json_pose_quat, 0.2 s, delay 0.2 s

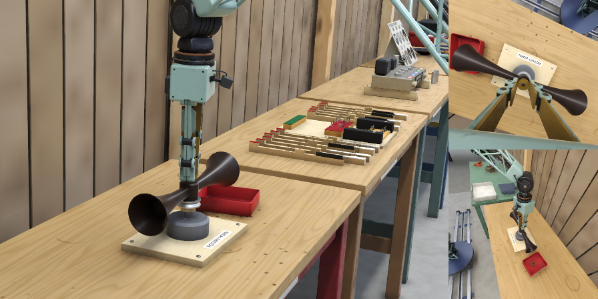R 827 -392 1035, 0 0 -100, -24 97 0, 32. Camera 145 1085 1514, 36 -90 -26, -92 -39 5
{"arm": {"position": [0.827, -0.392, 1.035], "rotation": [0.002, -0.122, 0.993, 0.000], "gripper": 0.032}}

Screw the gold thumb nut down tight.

{"arm": {"position": [0.826, -0.392, 1.035], "rotation": [0.000, 0.211, 0.978, -0.003], "gripper": 0.020}}
